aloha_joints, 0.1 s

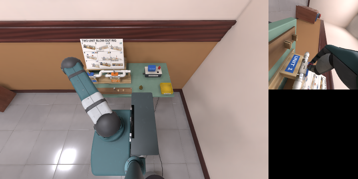R joints 53 69 117 -86 -66, 378 -463 125, 1 -93 -37, 97 -8 22, 0, tips 15 38 124, 17 53 125, 6 45 63. Torso joints 775. Base. Head -90 58. Camera -60 104 912, 0 -53 -85, -100 0 0
[0.925, 1.196, 2.034, -1.497, -1.153, 0.00, 0.015, 0.038, 0.124, 0.017, 0.053, 0.125, 0.006, 0.045, 0.063, 0.775, 0.000, 0.000, 0.000, -1.572, 1.014]

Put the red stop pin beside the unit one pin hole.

[0.884, 1.320, 1.852, -1.526, -1.311, 0.00, 0.017, 0.047, 0.121, 0.018, 0.043, 0.121, 0.006, 0.045, 0.063, 0.775, 0.000, 0.000, 0.000, -1.571, 1.014]
